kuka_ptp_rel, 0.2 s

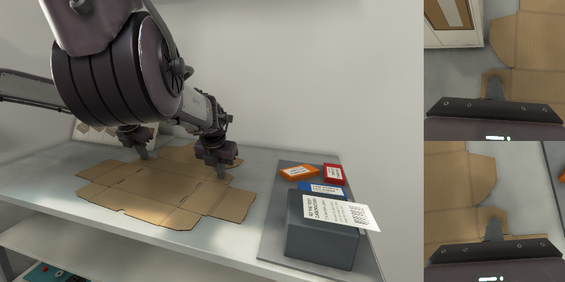R joints 14 4 -19 62 0 -52 19, 570 -151 798, 39 0 -92, 1 -100 1, 0. L joints 14 2 -17 61 0 -53 18, 570 149 797, 38 0 -93, 1 -100 0, 0. Torso joints 896. Base. Camera -4 -414 1123, 84 43 -33, 46 -89 0

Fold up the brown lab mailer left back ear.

R: PTP_REL {A1 0.04, A2 0.01, A3 0.04, A4 -0.05, A5 -0.03, A6 0.03, A7 -0.02}
R: GRIP(1.4)
L: PTP_REL {A1 -0.63, A2 0.41, A3 0.55, A4 1.66, A5 -0.47, A6 -0.92, A7 -0.11}
